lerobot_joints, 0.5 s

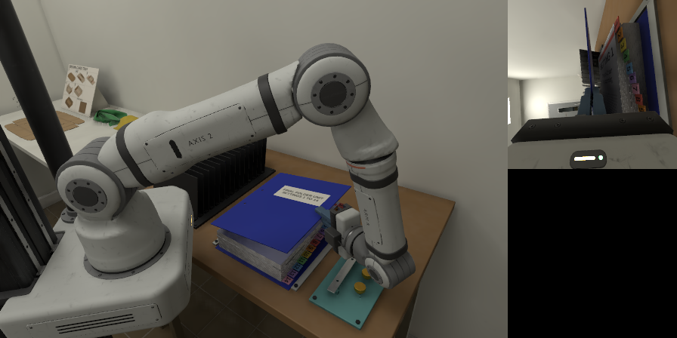R joints 12 64 102 61 90 100, 488 108 107, -29 95 -11, 8 -10 -99, 3. Torso joints 583. Base. Camera 275 -510 609, 8 87 -49, 99 -14 -8
{"j1.pos": 12.0, "j2.pos": 64.4, "j3.pos": 101.7, "j4.pos": 60.6, "j5.pos": 90.3, "j6.pos": 99.5, "grip.pos": 2, "t1.pos": 583.4, "forward.pos": 0.0, "left.pos": 0.0, "turn_left.pos": 0.0}

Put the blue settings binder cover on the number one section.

{"j1.pos": 12.1, "j2.pos": 67.5, "j3.pos": 99.8, "j4.pos": 61.1, "j5.pos": 90.3, "j6.pos": 98.6, "grip.pos": 0, "t1.pos": 583.5, "forward.pos": -0.1, "left.pos": 0.0, "turn_left.pos": 0.0}
